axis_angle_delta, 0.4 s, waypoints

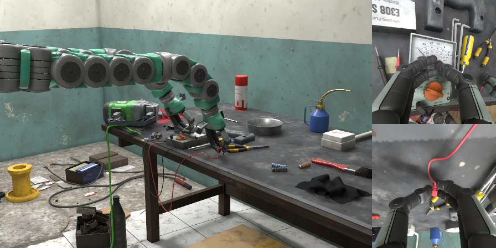R 959 -196 32, 36 1 -93, -2 100 0, 2, tips 0 -10 143, 12 7 145, -12 11 147. L 977 15 49, 47 -25 -85, 12 -93 34, 0, tips 0 9 146, 12 -2 146, -12 3 140. Camera -92 -1377 530, 58 77 -25, 80 -61 -1

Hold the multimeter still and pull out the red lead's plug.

right position: 0.0 0.0 0.0; gripper: 2.1; thumb: 0.0 -0.9 0.2; index: 0.0 1.1 0.1; middle: 0.0 0.7 0.0
left position: -0.1 -0.2 -0.7; rotation: 0.86 0.39 -0.31 0.1; gripper: 0.0; thumb: 0.0 -0.2 -0.1; index: 0.0 0.1 0.0; middle: 0.0 -0.9 0.5
